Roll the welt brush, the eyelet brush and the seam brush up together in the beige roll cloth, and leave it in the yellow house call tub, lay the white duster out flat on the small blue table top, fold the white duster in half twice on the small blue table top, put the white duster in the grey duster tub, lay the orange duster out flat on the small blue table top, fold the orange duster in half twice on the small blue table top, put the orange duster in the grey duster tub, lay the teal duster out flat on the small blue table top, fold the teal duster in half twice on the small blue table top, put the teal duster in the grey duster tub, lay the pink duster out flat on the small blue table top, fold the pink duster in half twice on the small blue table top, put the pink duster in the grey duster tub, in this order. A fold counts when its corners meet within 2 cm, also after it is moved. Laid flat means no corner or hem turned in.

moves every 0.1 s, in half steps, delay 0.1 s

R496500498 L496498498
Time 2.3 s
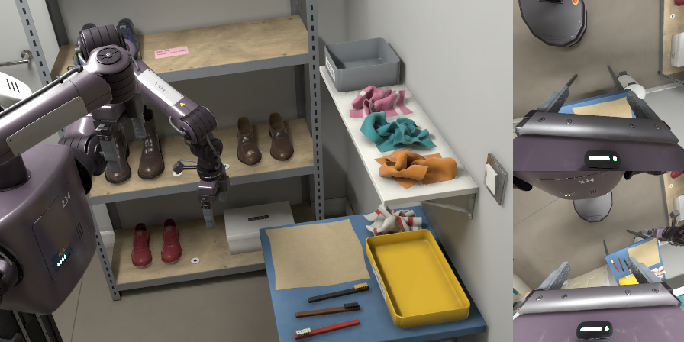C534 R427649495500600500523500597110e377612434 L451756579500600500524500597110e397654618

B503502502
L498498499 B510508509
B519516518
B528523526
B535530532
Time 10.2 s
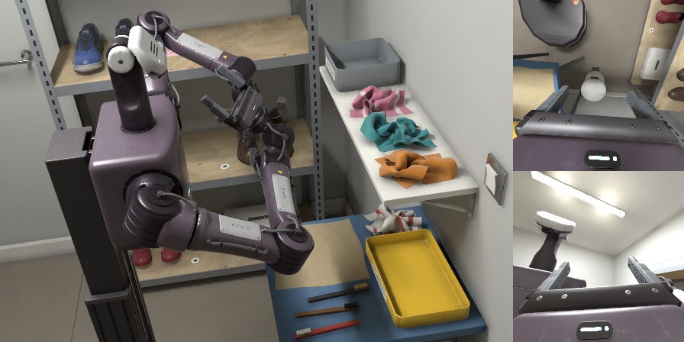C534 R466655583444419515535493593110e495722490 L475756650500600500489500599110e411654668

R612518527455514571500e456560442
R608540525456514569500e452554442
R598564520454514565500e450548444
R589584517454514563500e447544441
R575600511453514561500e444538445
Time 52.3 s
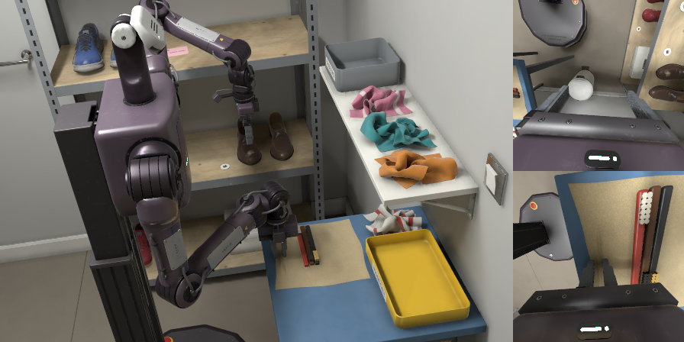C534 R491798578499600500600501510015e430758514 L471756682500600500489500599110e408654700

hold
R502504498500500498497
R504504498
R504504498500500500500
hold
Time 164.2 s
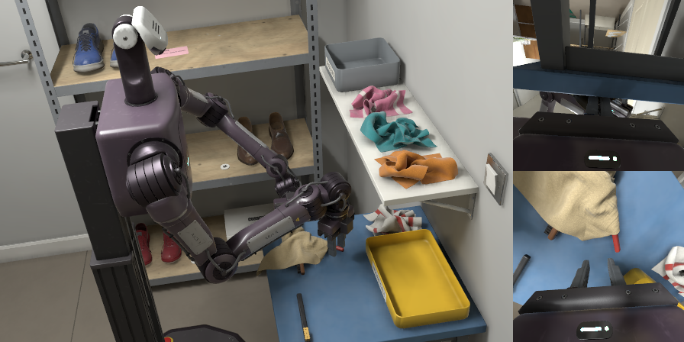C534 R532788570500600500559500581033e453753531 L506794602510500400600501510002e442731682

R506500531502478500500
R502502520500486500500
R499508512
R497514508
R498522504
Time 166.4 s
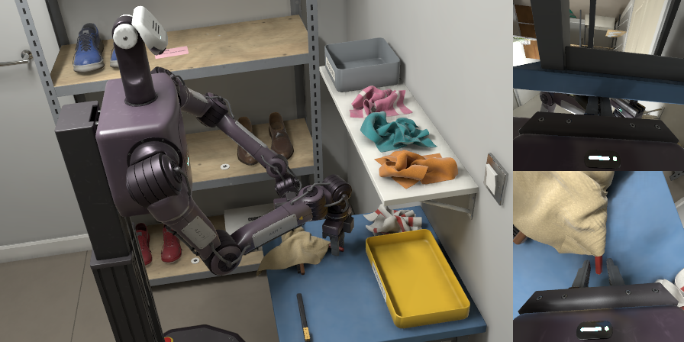C534 R534798579501600500545500589027e454752534 L506794602510500400600501510002e442731682

R498498498500500500497
hold
R498498498500500500497
hold
R498498498500500500497
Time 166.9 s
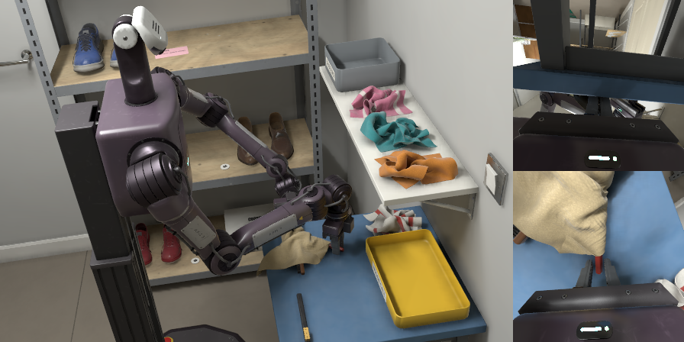C534 R534798579500600500545499589021e454752534 L506794602510500400600501510002e442731682

hold
R498500498500500500497
hold
R498498498500500500497
hold
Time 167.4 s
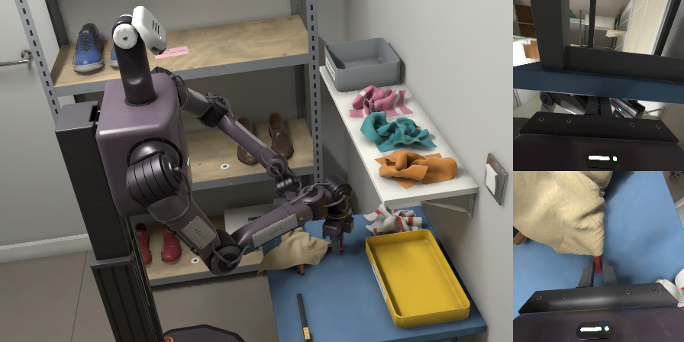C534 R534798579500600500545500589013e454752534 L506794602510500400600501510002e442731682

R498498498500500500497
hold
R498498498500500500497
hold
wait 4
R500500498500502500500
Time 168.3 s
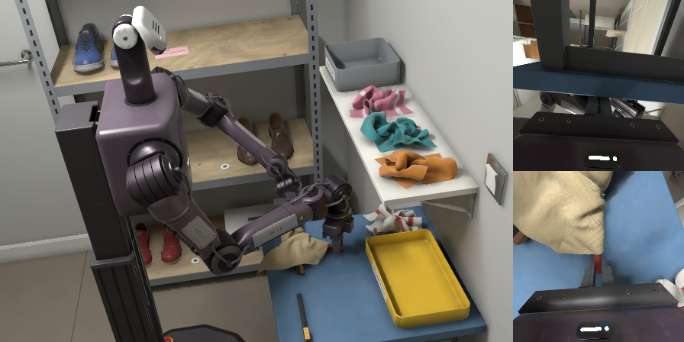C534 R534798579500600500545500589010e455752534 L506794602510500400600501510002e442731682

R504500496500504500500
R507498493502504500500
R507498491502506498500
R507498491500506498500
R507498491500506500500
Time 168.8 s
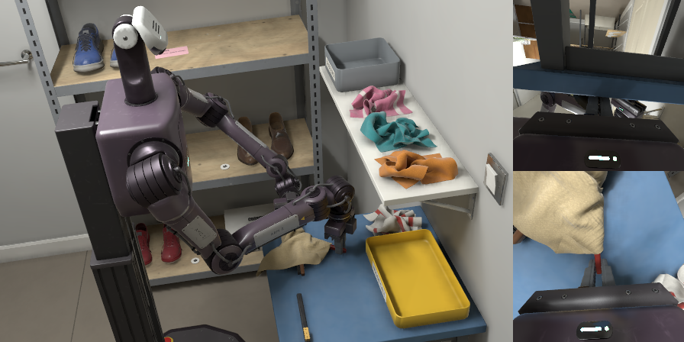C534 R536798577501600501549499587010e455751534 L506794602510500400600501510002e442731682

R507498491500506500500
R507498493500506500500
R507498491500508500500
R505498491500508500500
R505498489500508500500
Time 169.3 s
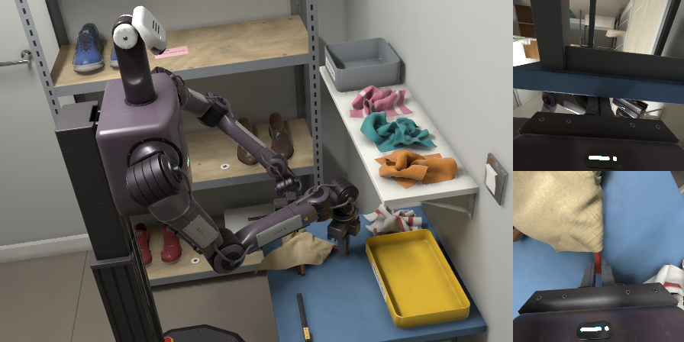C534 R538798575500600500555500583010e457751534 L506794602510500400600501510002e442731682

R503498488500508500500
R503498488500508500500
R501498488500508500500
R501498488500510500500
R500498486500510500500
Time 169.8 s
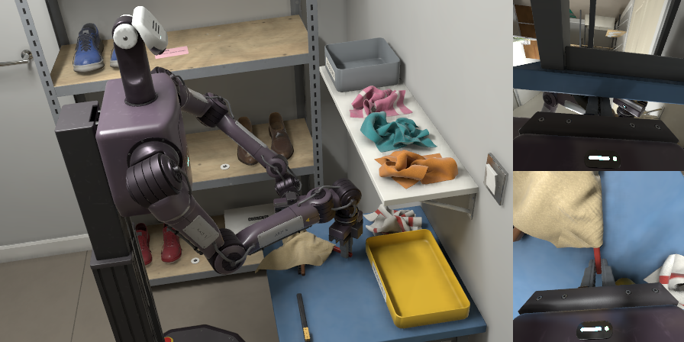C534 R539798573500600500562500579010e458751533 L506794602510500400600501510002e442731682

R500498486500510500500
R500500486500508500500
R499498488500508500500
R499498488500510500500
R499498488500510500500
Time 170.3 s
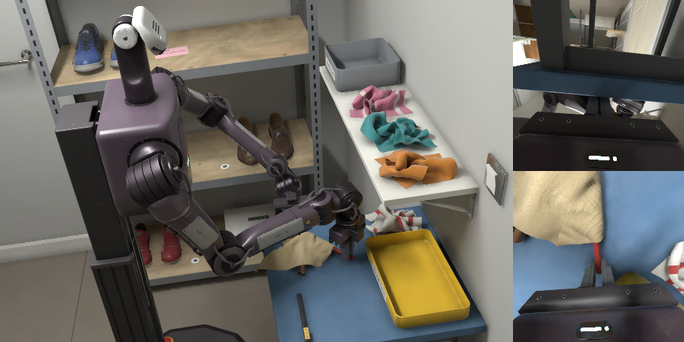C534 R540798569500600500569500573010e457751532 L506794602510500400600501510002e442731682

R500498486502510500500
R500498486502510498500
R499498488500508498500
R499500488500508500500
R499500488500510500500
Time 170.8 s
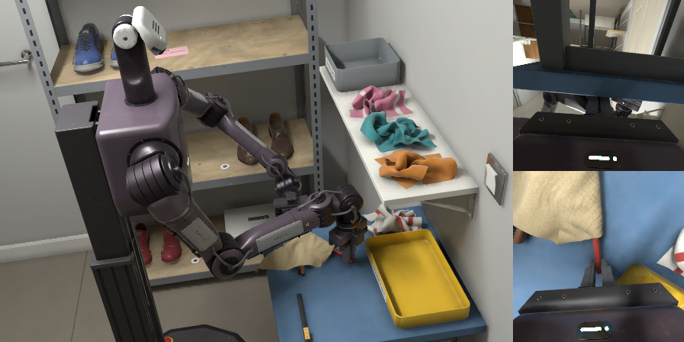C534 R540798566501600501575499566010e457751531 L506794602510500400600500510002e442731682

R500498486500510500500
R498498486500510500500
R500498486500510500500
R499498488500508500500
R499498488500508500500
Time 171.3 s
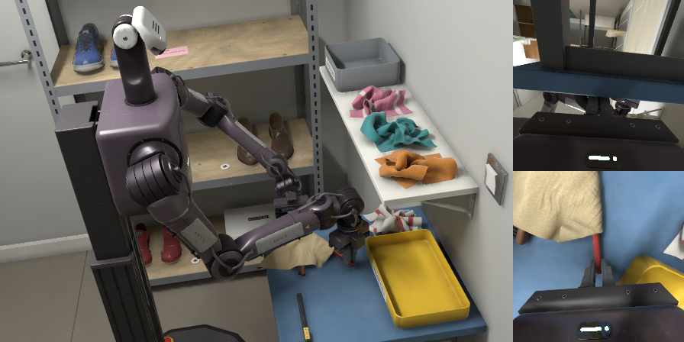C534 R540797563500600500581499559010e456752530 L506794602510500400600500510002e442731682

R499500488500510500500
R499498488500510500500
R499498488500510500500
R500498486500510500500
R500498486500508500500
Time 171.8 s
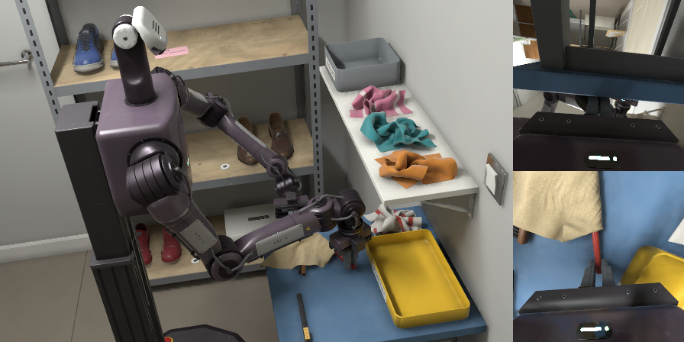C534 R540798560500600500586500551010e456752529 L506794602510500400600501510002e442731682

R499498490500506500500
R499500492500506500500
hold
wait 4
R500498496
R501498494500502500500
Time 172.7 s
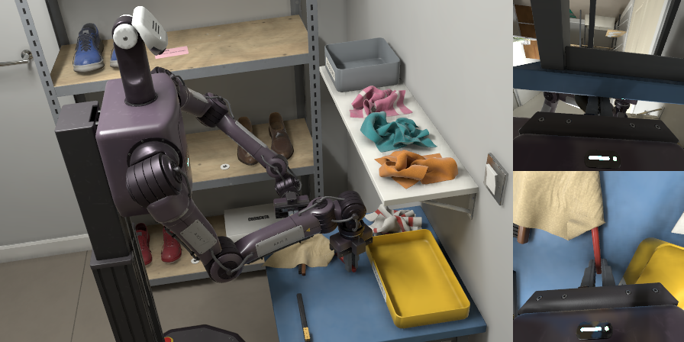C534 R541798559500600500588500548010e456752528 L506794602510500400600501510002e442731682

R499498490500504500500
R499498488502504498500
R499498488502504498500
R499498488500504500500
R500498486500504500500
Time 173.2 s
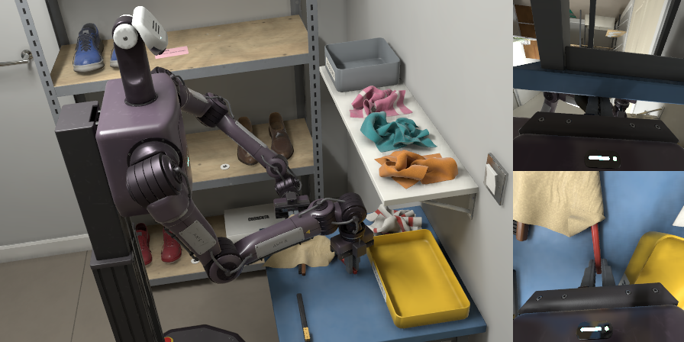C534 R541797556501600501589499545010e456752527 L506794602510500400600500510002e442731682

R502498486500504500500
R501498488500504500500
R499498488500504500500
R499498488500504500500
R499500488500504500500
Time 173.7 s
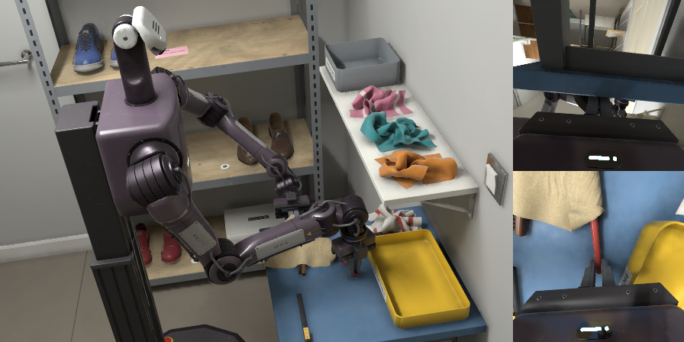C534 R542797553500600500591500542010e456752526 L506794602510500400600501510002e442731682

R499498488500504500500
R500498486500504500500
R500498486500504500500
R499500488500504500500
R499498488500504500500
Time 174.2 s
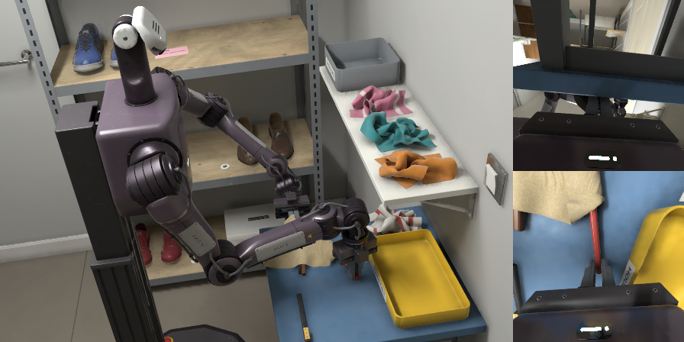C534 R542797550500600500592500538010e456752525 L506794602510500400600501510002e442731682

R500498486500504500500
R500498486500504500500
R499500488500504500500
R501500488
R499498488502504500500
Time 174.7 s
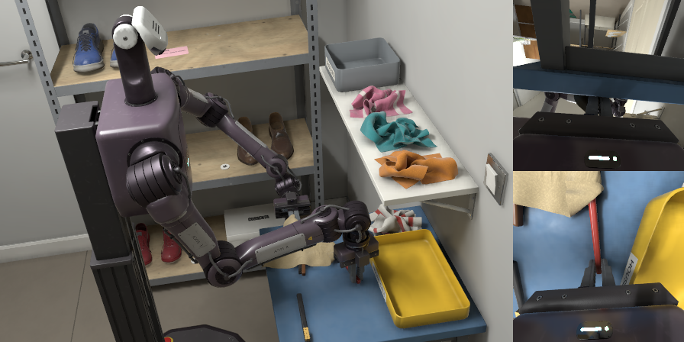C534 R543797547500600500594500535010e456753524 L506794602510500400600501510002e442731682

R499498488
R499498488500504500500
R499498488
R499498488500504500500
R499500488
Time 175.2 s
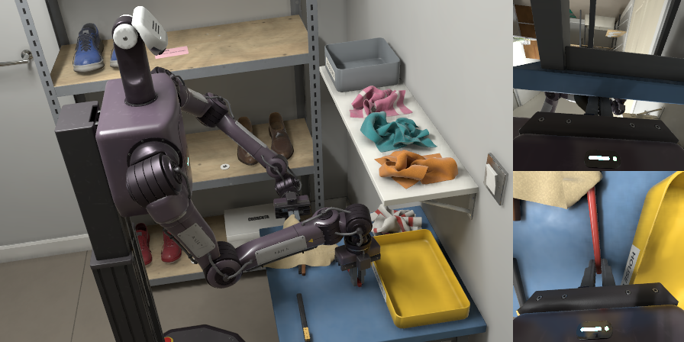C534 R543797544500600500595500532010e456753524 L506794602510500400600501510002e442731682

R499500488500504500500
R500498486
R500498486500504498500
R499500488
R499500488500502500500
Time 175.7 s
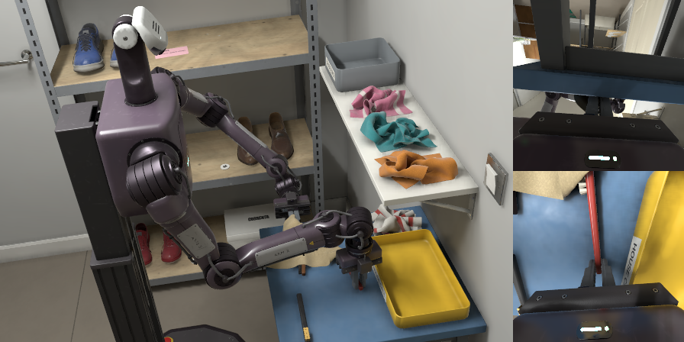C534 R543797541501600500596499528010e455753523 L506794602510500400600501510002e442731682

R499498488500502500500
R499498488500504500500
R497498488
R497498488500502500500
R497498488500502500500
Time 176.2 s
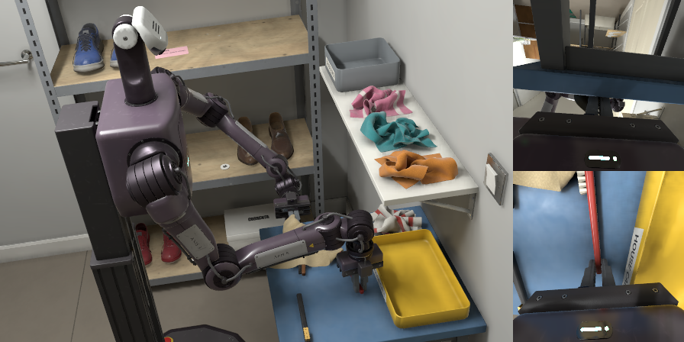C534 R544797538500600500597500526010e455753522 L506794602510500400600501510002e442731682

R497498488500504500500
R497500488
R497500488500502500500
R497498488500502500500
R497498488502502500500
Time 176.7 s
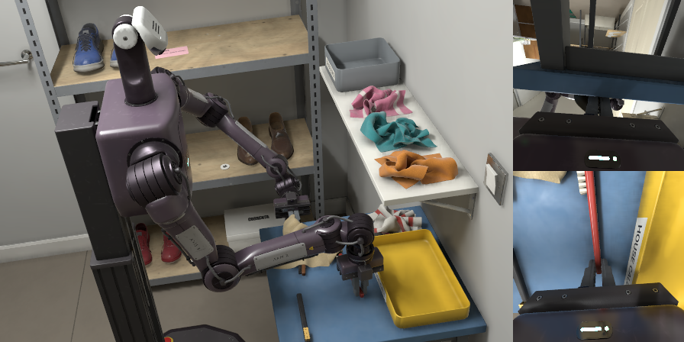C534 R543797534500600500597500523010e455753521 L506794602510500400600501510002e442731682

R499498488502502500500
R499498488500504500500
R497498488
R495498487
R497498488500502500500
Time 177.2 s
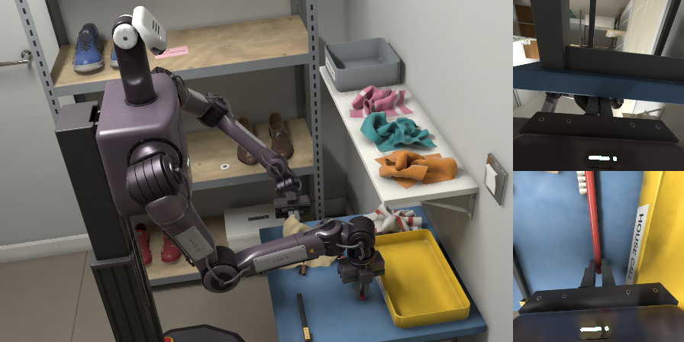C534 R543797531500600500598500521010e454753520 L506794602510500400600501510002e442731682

R497500488500504500500
R497500488
R497498488500502498500
R497498488
R495500487500502500500
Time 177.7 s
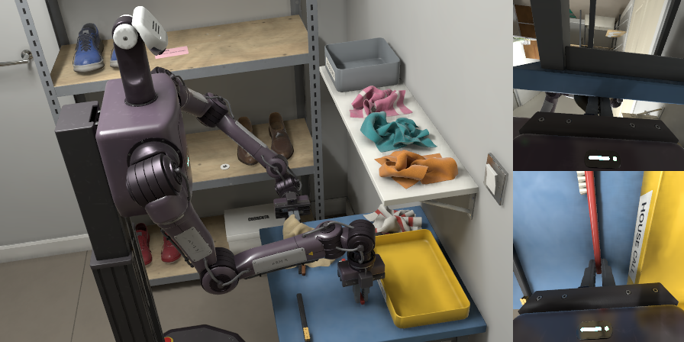C534 R543797528501600500598499519010e454753519 L506794602510500400600501510002e442731682

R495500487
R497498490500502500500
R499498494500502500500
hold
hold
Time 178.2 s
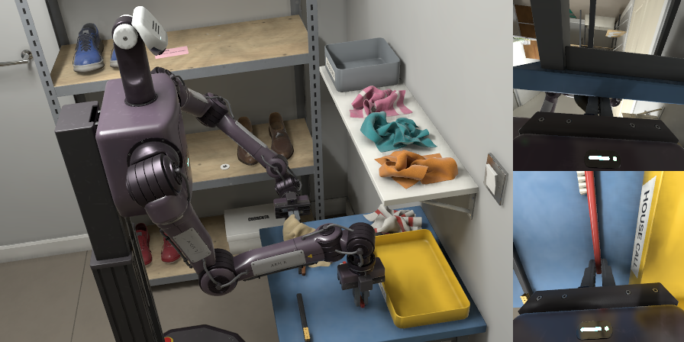C534 R543797526500600500599500517010e454754519 L506794602510500400600501510002e442731682

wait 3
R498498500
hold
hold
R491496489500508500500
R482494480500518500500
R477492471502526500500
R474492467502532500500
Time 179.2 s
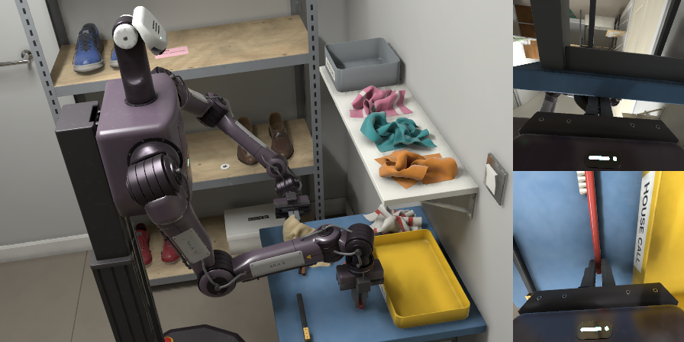C534 R540797523500600500600500508010e451754517 L506794602510500400600501510002e442731682

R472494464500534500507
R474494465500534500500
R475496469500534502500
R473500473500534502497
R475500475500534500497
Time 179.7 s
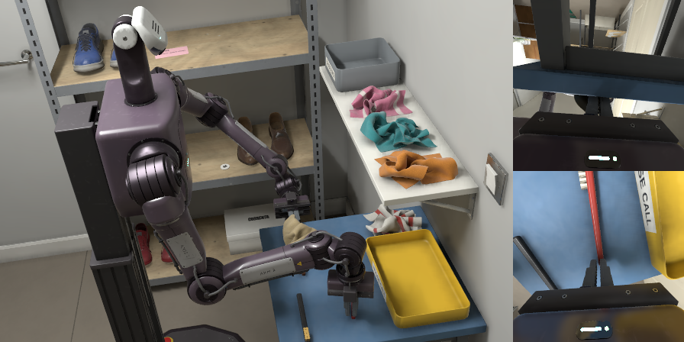C534 R534795514500600501597500475008e446756512 L506794602510501400600500510002e442731682

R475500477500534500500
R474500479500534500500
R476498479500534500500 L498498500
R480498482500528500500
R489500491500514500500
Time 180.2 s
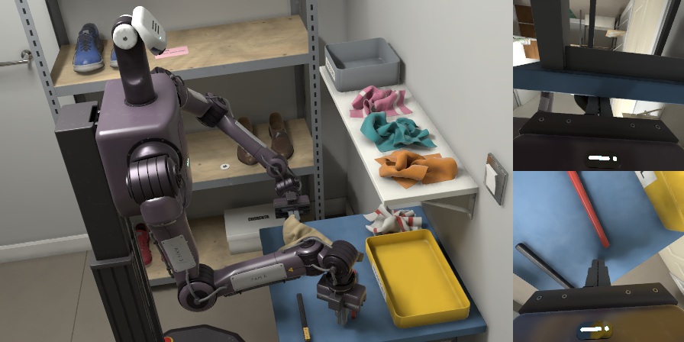C534 R527795508500600501584500446000e441756508 L506794602510501400600500510002e442731682

hold
hold
R502486504500488500517
R503476508500478500527
R508480515498472500500
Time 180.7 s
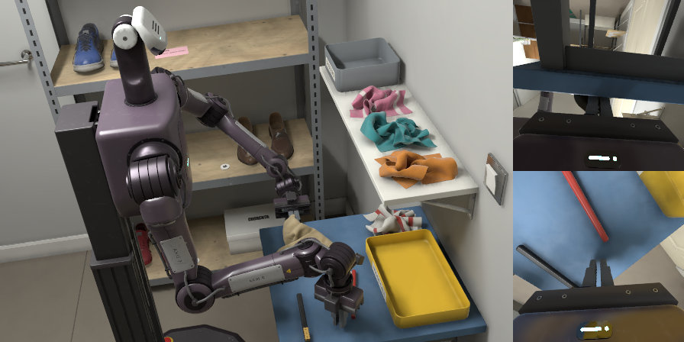C534 R527794508500600501585500447021e441756508 L506794602510501400600501510002e442731682

R513488526498468500500
R522492549500468500500
R530496570500470500500
R533498580500472500500
R531498580500476500503
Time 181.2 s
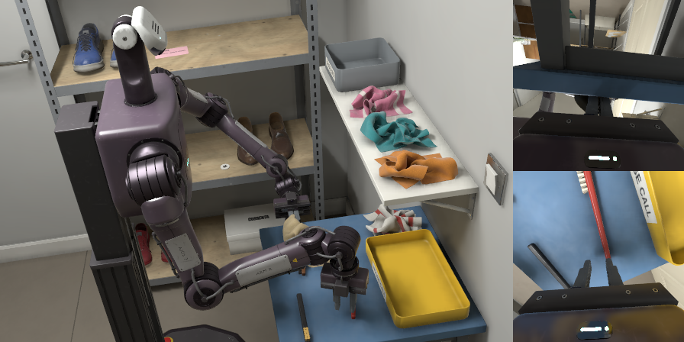C534 R533791521500600500597500474027e448755512 L506794602510501400600501510002e442731682

R525500563500482500500
R515502542502490500500
R508508521502494498500
R503514510
R500522504
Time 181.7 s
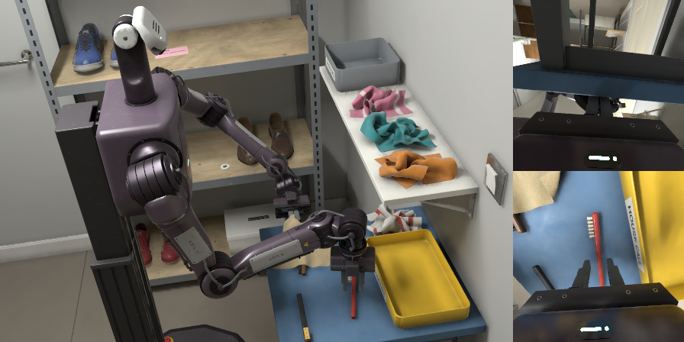C534 R539793534500600500599500487030e453754517 L506794602510500400600501510002e442731682

R500524502500500500500
R500520502
R500514500500500500497
R498506498500500500497
R498502498500500500497
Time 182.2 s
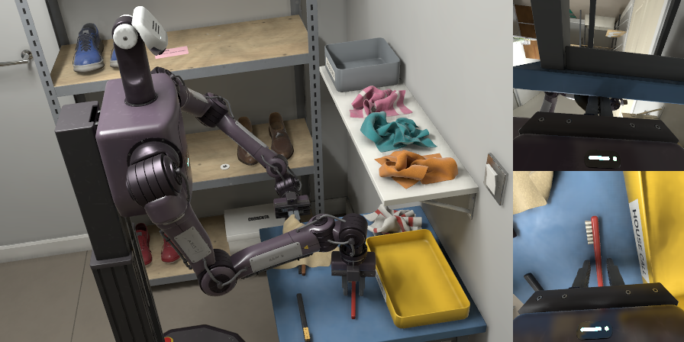C534 R539798535500600500599500487030e452754519 L506794602510500400600501510002e442731682

R498500498500500498497
hold
hold
R498498500
hold
hold
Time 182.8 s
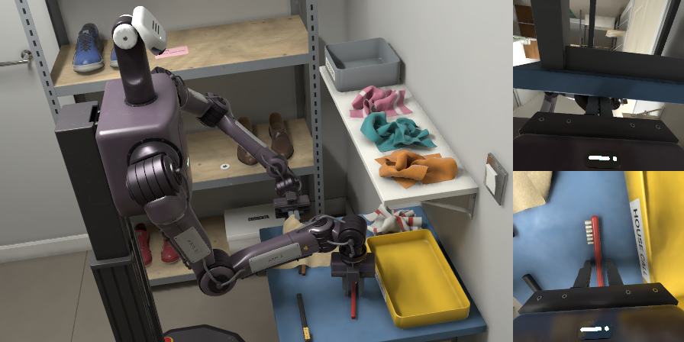C534 R539798535500600500599500487027e452754519 L506794602510500400600500510002e442731682

hold
R498498498500500500496
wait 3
R498500500500500500496
hold
hold
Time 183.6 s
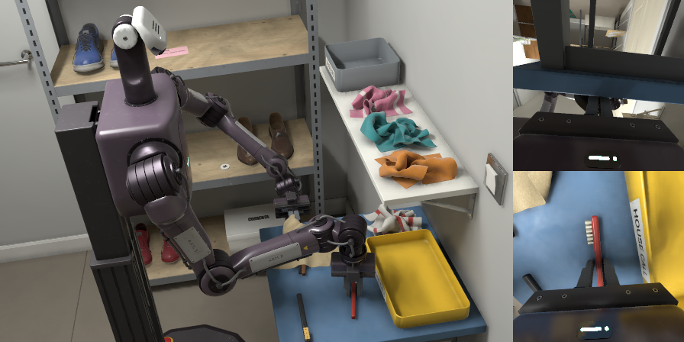C534 R539798535500600500599500487019e452754519 L506794602510500400600501510002e442731682

R498498498
R498498498500500500496
hold
R498498500502500500496
hold
R498500498500500500497
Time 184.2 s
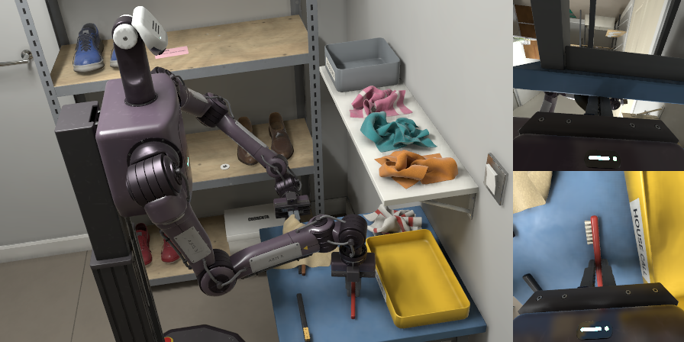C534 R539798535500600500599500487011e452754519 L506794602510500400600501510002e442731682

R498500498
hold
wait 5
R494490483500510500500
R490482469500522500500
R490484465500528500500
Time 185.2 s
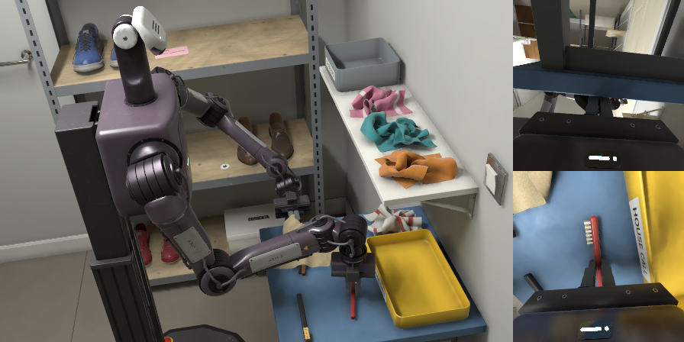C534 R538797533500600500598500481010e452754517 L506794602510500400600501510002e442731682

R490492465500532500500
R492496465500534500500
R494498465500534500500
R494498465498534500500
R494498467498534500500
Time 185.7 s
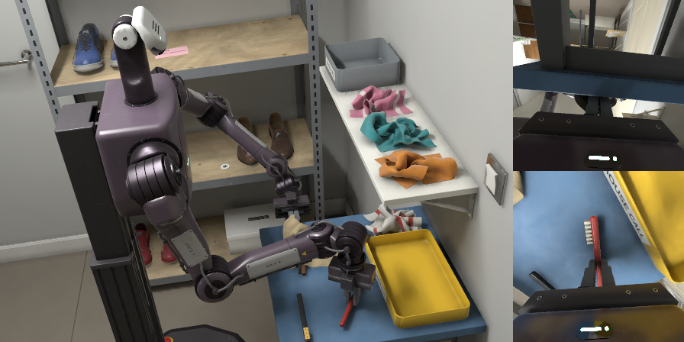C534 R537795524500600500588500452010e451754513 L506794602510500400600501510002e442731682

R496498469500534500500
R496500467500536500500
R496500469500536500500
R494498469500534498500
R496498469500534498500
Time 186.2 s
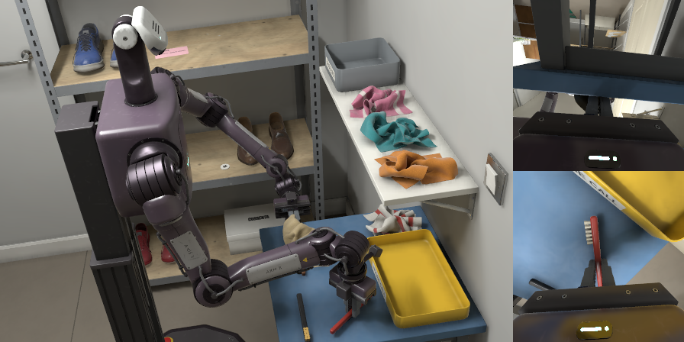C534 R536796515500600500566500425010e450754509 L506794602510501400600501510002e442731682

R495498471500534500500
R495498473500534500500
R497500473500534500500
R497500473500532500500
R497498475500530500500
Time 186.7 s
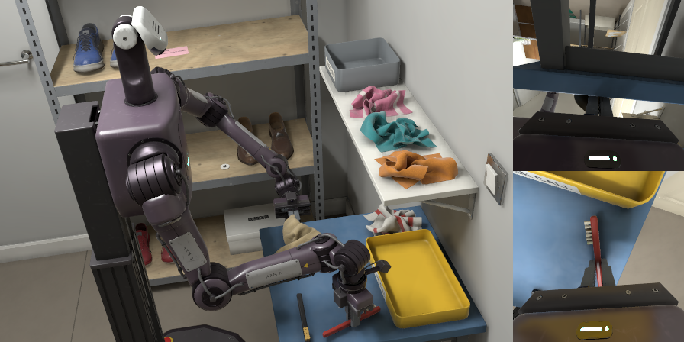C534 R535796507500600500539500408010e451753506 L506794602510501400600501510002e442731682

R496498481500526500500
R498498486500522500500
R498504486500518500500
R497508488500516500500
R499510494500512500500
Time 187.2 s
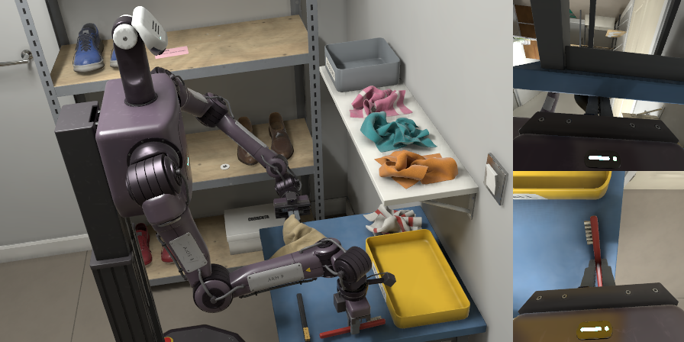C534 R535796503500600500517500401010e452753505 L506794602510501400600501510002e442731682

R498510496500508500500
R498508498
hold
hold
R498500500500500498510
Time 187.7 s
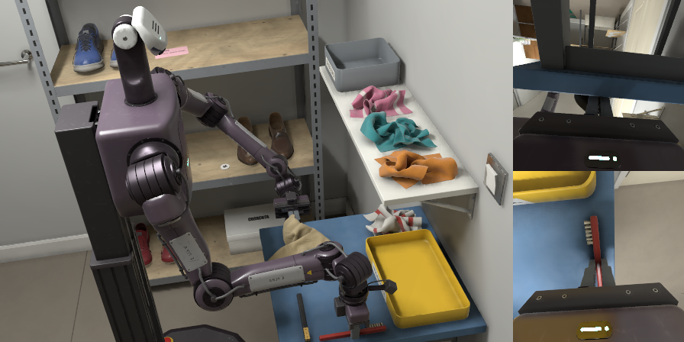C534 R535798502500600500512500401010e452753506 L506794602510501400600500510002e442731682

hold
R498498500500500500500
hold
hold
hold
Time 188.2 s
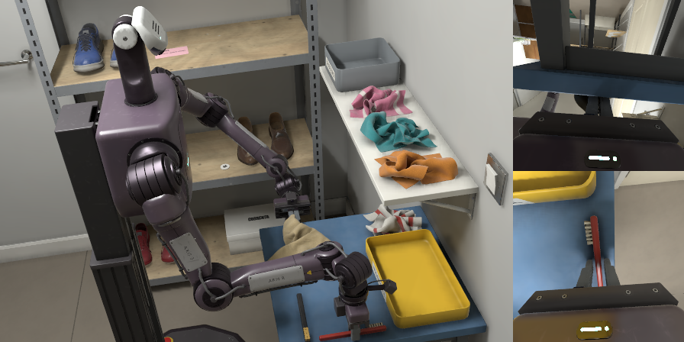C534 R535798502500600500512500401020e452753506 L506794602510501400600501510002e442731682

R498500500500500500504
hold
R498498500
hold
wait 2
R496482500500496500500
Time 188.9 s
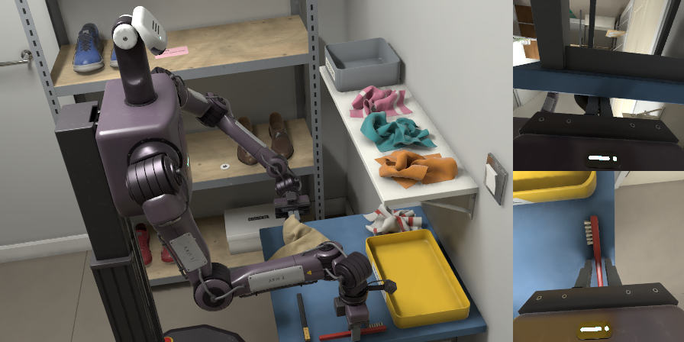C534 R535798502500600500512500401024e452753506 L506794602510501400600501510002e442731682

R496464502500490498503
R493462505500484498500
R491470509502480500504
R488482515502476502500
R485492522500472500500
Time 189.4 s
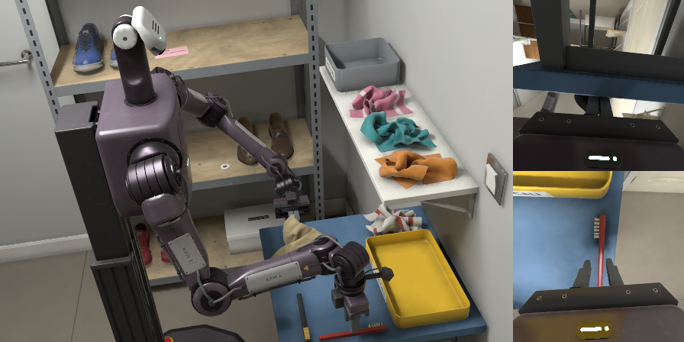C534 R533790504500600500528500404028e451752502 L506794602510501400600500510002e442731682

R480496532500468500500
R477496538500466500503
R475496541500464500500
R475496543500464500500
R475498543500464500500
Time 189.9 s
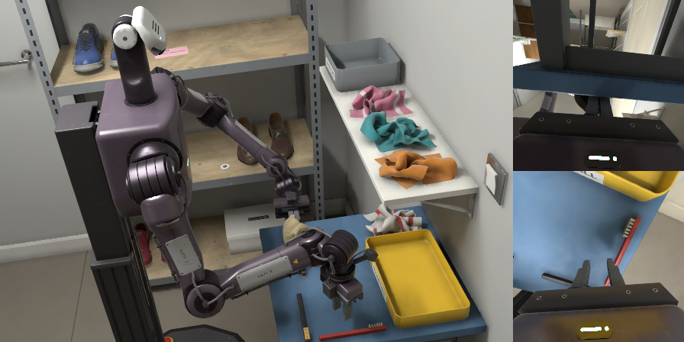C534 R527790515500600500557500418031e445754502 L506794602509500400600500510002e442731682

R475498545500464500503
R474498547500466500500
R472498547500466500500
R472498547500464500500
R472498549500464500503
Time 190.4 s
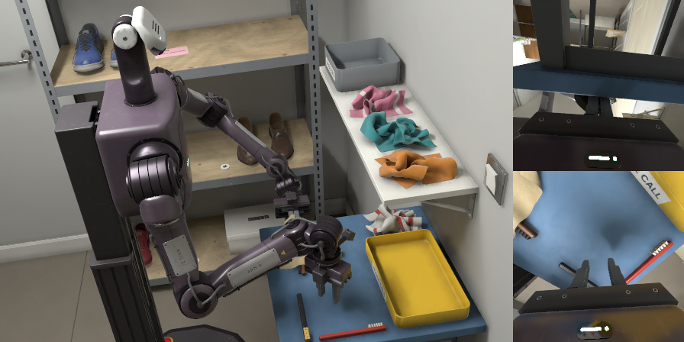C534 R520789528500600500582500443034e440755503 L506794602510500400600500510002e442731682

R472496549500466500500
R472498549502466500500
R472498549502464500500
R472498551500464500503
R472498549500466500500
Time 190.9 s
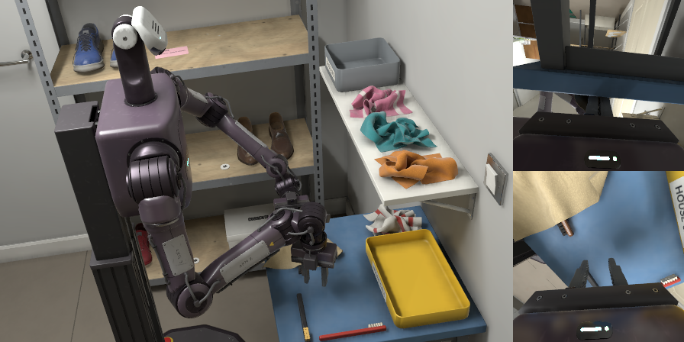C534 R513789542500600500596500473040e437756505 L506794602510500400600500510002e442731682

R472498547500468500500
R475500541500472500500
R480500532500478500504
R487498523502484500500
R492498513502490500500
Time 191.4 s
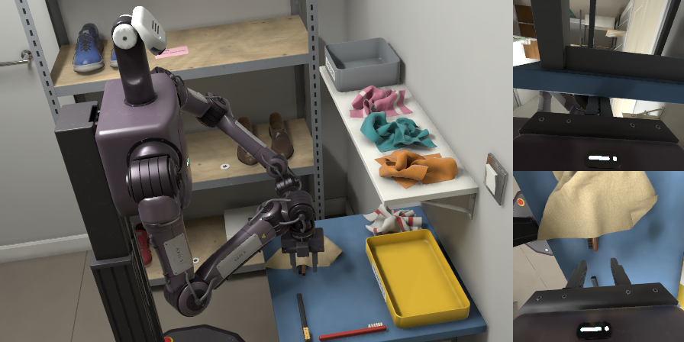C534 R508789552500600500600500498044e436757506 L506794602510500400600500510002e442731682

R495500505500496500500
hold
R498498498
hold
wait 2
R495508511500500500497
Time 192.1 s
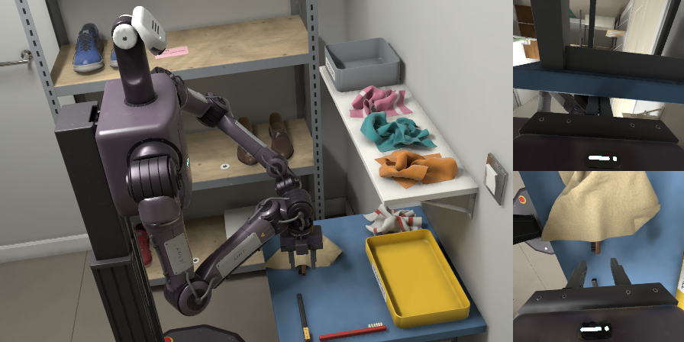C534 R507789553500600500600500499044e436757506 L506794602510500400600500510002e442731682

R493516521500500500496
R495520524
R496522520
R497526512
R497526506
